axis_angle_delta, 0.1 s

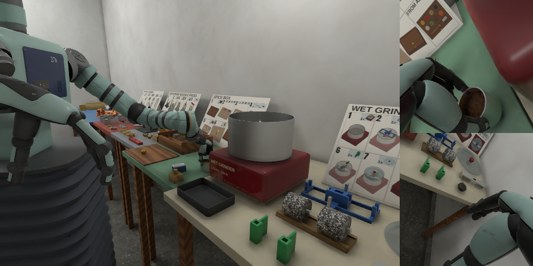R 310 -429 261, 0 0 -100, 100 0 0, 81, tips 13 -10 103, 18 89 104, 3 90 105. L 547 140 41, 0 0 -100, -71 -71 0, 24, tips 13 -14 104, 13 -64 105, 5 -37 59. Base. Camera 445 -671 364, 10 97 -24, 99 -10 -2

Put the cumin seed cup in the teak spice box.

right position: 0.0 0.0 0.0; rotation: -0.63 -0.77 0.03 0.1
left position: 0.0 0.1 3.2; gripper: 0.9; thumb: 0.1 -2.1 -0.4; index: 0.2 2.0 -0.5; middle: 0.0 0.0 -0.2
base: 0.0 0.0 0.0
